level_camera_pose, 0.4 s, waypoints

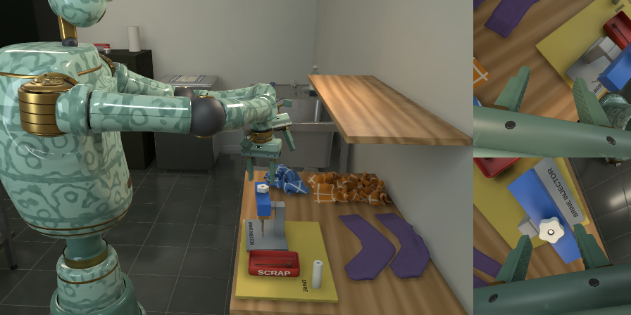R 75 478 1096, 3 100 1, -95 3 33, 54. L 164 451 1279, 35 79 -50, -82 0 -57, 56. Base. Camera 696, 0 35 94, 100 0 0
R519619524503600501405503533054 L541613570535579450418500443056 B500500500

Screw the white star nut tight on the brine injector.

R512613519518598508402517511054
